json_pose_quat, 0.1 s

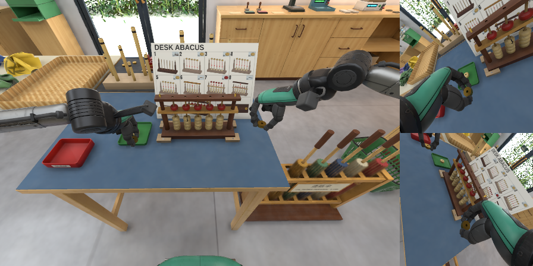R 493 -183 150, 0 -1 -100, 73 69 -1, 17, tips 14 31 124, 24 60 125, 6 65 125, -10 43 56, -22 42 51. L 472 209 104, -1 0 -100, -97 -25 1, 17, tips 13 -31 124, 24 -63 125, 6 -64 126, -10 -43 56, -22 -41 51. Base. Camera 159 0 474, 68 0 -74, 0 -100 0
{"right": {"position": [0.493, -0.183, 0.150], "rotation": [0.000, 0.396, 0.918, -0.005], "gripper": 0.017, "thumb": [0.014, 0.031, 0.124], "index": [0.024, 0.060, 0.125], "middle": [0.006, 0.065, 0.125], "ring": [-0.010, 0.043, 0.056], "little": [-0.022, 0.042, 0.051]}, "left": {"position": [0.472, 0.209, 0.104], "rotation": [0.003, 0.791, -0.611, -0.003], "gripper": 0.017, "thumb": [0.013, -0.031, 0.124], "index": [0.024, -0.063, 0.125], "middle": [0.006, -0.064, 0.126], "ring": [-0.010, -0.043, 0.056], "little": [-0.022, -0.041, 0.051]}, "base": [0.000, 0.000, 0.000]}

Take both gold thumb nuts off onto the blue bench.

{"right": {"position": [0.486, -0.188, 0.117], "rotation": [0.000, 0.523, 0.853, -0.005], "gripper": 0.002, "thumb": [0.016, 0.047, 0.119], "index": [0.022, 0.053, 0.122], "middle": [0.006, 0.056, 0.122]}, "left": {"position": [0.470, 0.211, 0.060], "rotation": [0.002, 0.726, -0.688, -0.004], "gripper": 0.003, "thumb": [0.015, -0.047, 0.119], "index": [0.023, -0.056, 0.123], "middle": [0.006, -0.054, 0.122], "ring": [-0.010, -0.042, 0.056], "little": [-0.021, -0.041, 0.051]}}
